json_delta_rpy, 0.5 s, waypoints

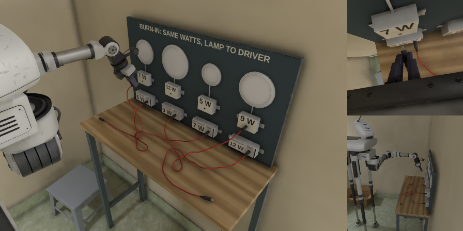R 787 294 158, 47 0 -88, -1 -100 0, 10. Base. Camera 117 -538 680, 63 55 -55, 66 -75 0

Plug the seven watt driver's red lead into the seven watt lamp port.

{"arm": {"position": {"x": 23.2, "y": -0.9, "z": -0.7}, "rotation": {"roll": 0.1, "pitch": -0.1, "yaw": -0.6}, "grip": 0.00}, "base": {"forward": -0.1, "left": -0.1, "turn_left": 0.0}}
